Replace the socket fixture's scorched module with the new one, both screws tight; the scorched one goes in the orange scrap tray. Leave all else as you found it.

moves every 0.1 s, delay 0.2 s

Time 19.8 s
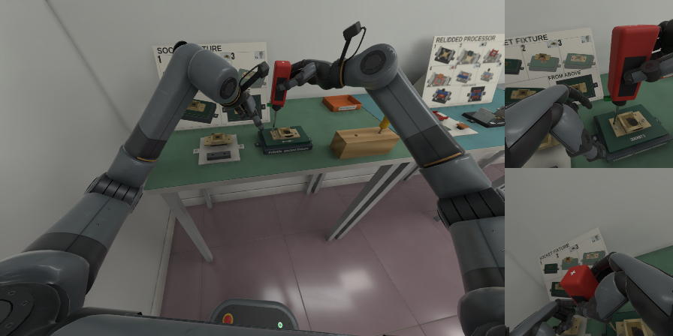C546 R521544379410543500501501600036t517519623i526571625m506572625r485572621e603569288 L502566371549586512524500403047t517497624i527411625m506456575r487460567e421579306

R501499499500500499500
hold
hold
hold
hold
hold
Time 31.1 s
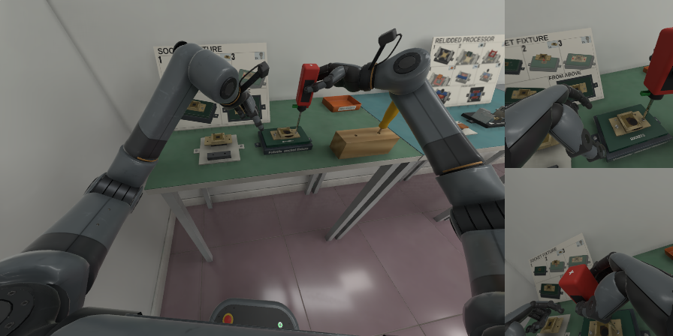C545 R541547382410543500501501600036t518519624i526571625m506571624r485571621e607570284 L502566371549586513524501403047t517497624i527411625m506456575r487460567e421579307

hold
hold
hold
hold
hold
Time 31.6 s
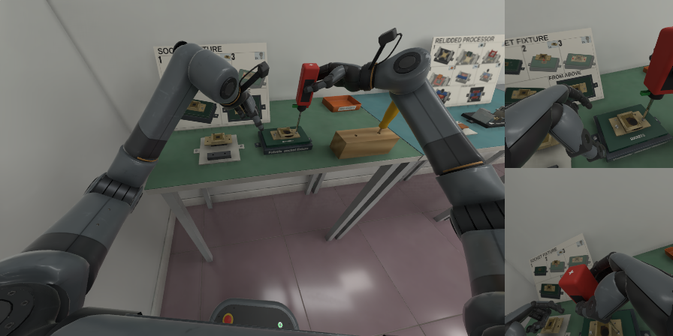C545 R541546382410543500501501600036t518519624i526571625m506571624r485571621e607570284 L502566371549586513524501403047t517497624i527411625m506456575r487460567e421579307

R500511502
hold
hold
hold
hold
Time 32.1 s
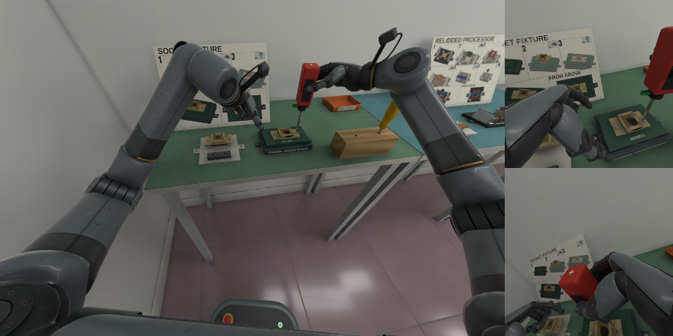C545 R541546382410543500501501600036t518519624i526571625m506571624r485571621e607570284 L502566371549586513524501403047t517497624i527411625m506456575r487460567e421579307

hold
hold
hold
hold
R499510501
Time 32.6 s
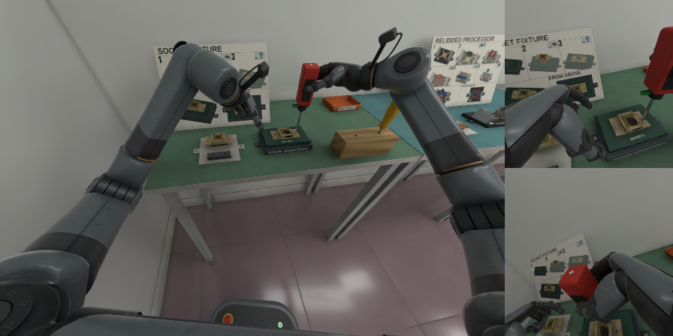C545 R541546382410543500501501600036t518519624i526571625m506571624r485571621e607570284 L502566371549586513524501403047t517497624i527411625m506456575r487460567e421579307

hold
R499508501
R500506501
R500503500
R500501500
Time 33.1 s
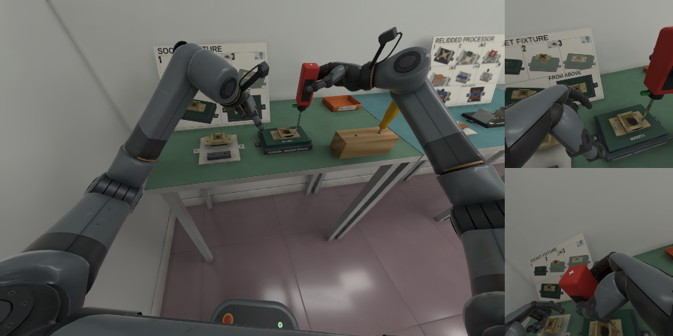C545 R541546382410543500501502600036t518519624i526571625m506571624r485572621e607570284 L502566371549586512524501403047t517497624i527411625m506456575r487460567e421579307

R500499500
R500497500
R500495499
R500492499t505535488r500494499
R501491500 L501500499
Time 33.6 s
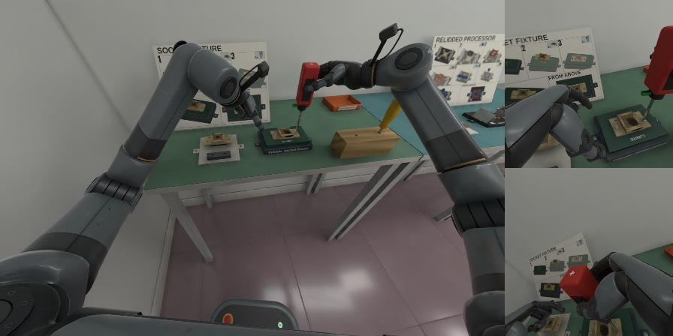C546 R541546382410544499501503600036t517519624i526571625m506572624r485572621e607569284 L502566371549586512524500403047t517497624i527411625m506456575r487460567e421579306

R510490500 L509502502499500499500
R520489499 L518504507e516500506
R534488498 L529506511499499498500e521496509
R544487497 L536508512498498497500e520489511
R549486496 L537508513498498497500
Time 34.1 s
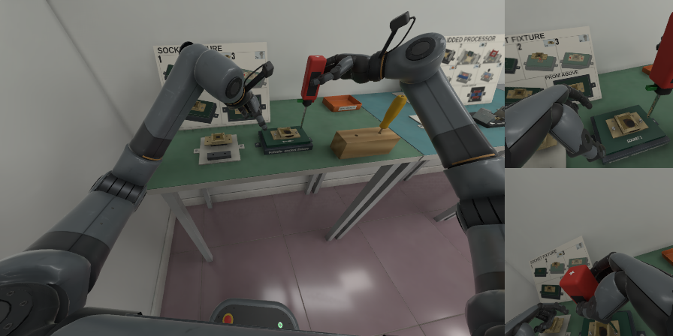C546 R546541382410544499501503600036t517519623i526571625m506572624r485572621e608566284 L506567372549586511524499403047t517497624i527411625m506456575r487460567e425579307

R549486496 L534508513498498496500
R547486496t505536488 L526508510499498497500
R542487497500500499500 L518509507500498498500e511496503
R532489497 L509511503e501497501
R522493498 L503511500500500499500e496499500
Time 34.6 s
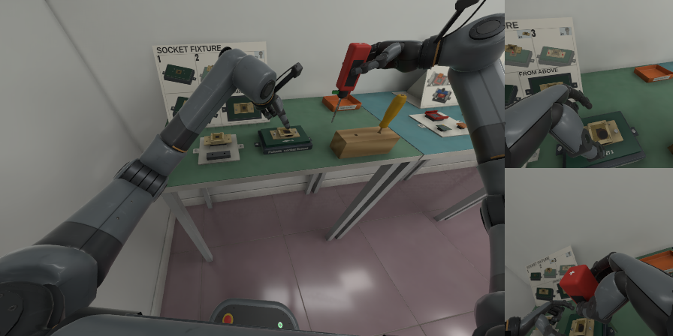C546 R571534380410543499501503600036t517519623i526571625m506572624r485572621e611561281 L525571379554584510527494404047t517497624i527411625m506456575r487460567e436574312

R511496499 L499508500
hold
hold
L500499499
hold
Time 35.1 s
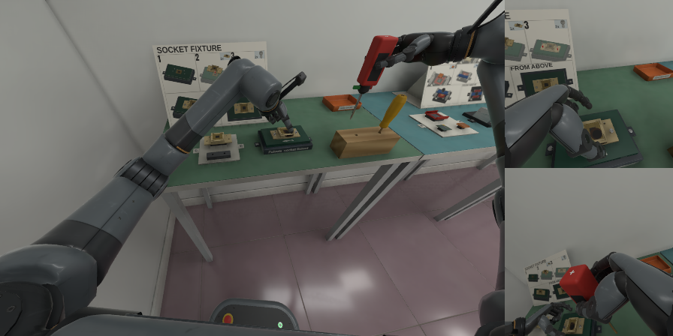C546 R582531379410544499501503600036t518519623i526571625m506571624r485571621e612557282 L527576380555583510528493404047t517497624i527411625m506456575r487460567e436573312

hold
hold
L500505500t500498500i500503500
L500510500
Rt505536488 L500512500t500498500
L500511499500499501500t500501500i500499500
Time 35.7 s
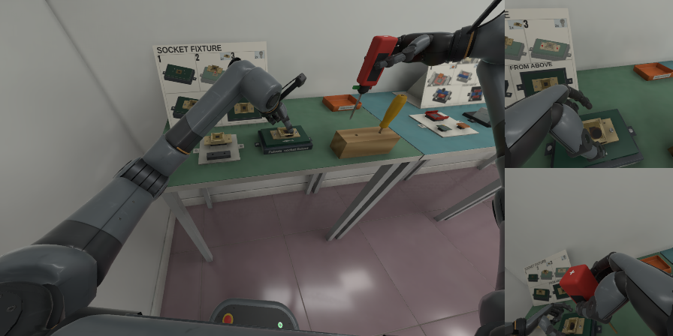C546 R582531379410544499501503600036t518519623i526571625m506571624r485571621e612557282 L527577380555583510528493404045t517496624i527413625m506456575r487460567e436574312

L500510499t500498500i500504500m500500499r500500499
L501509499500500500500t500501500i500501500m500501500r500501500
L500508500t500499500i500502500m500501500r500501500
L499508500t500493500i499507500m500500498r500500498
L499505499t500498500i500498500m500499500r500499500
